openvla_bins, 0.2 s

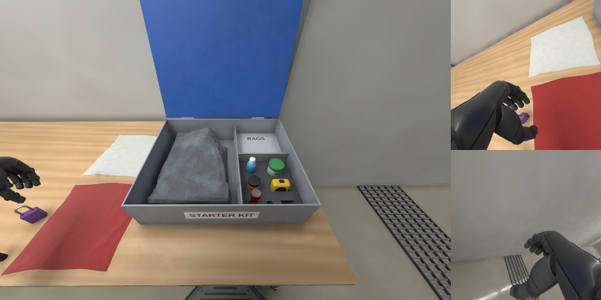R 528 -48 331, 20 53 83, 62 -72 31, 78, tips 15 0 124, 21 93 126, 4 93 125, -13 93 122, -27 92 108. L -540 108 407, 9 82 57, 43 49 -76, 45, tips 14 -17 125, 21 -76 126, 4 -77 125, -13 -78 121, -28 -79 109. Base. Head 0 38. Camera 526, 0 -73 -69

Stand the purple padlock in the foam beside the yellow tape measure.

128 128 128 128 128 128 208 128 128 128 128 128 128 128 128 128 128 128 128 128 128 128 97 137 133 126 112 112 118 128 128 128 128 128 128 128 128 128 128 128 128 128 128 128 128 128 128 128 128
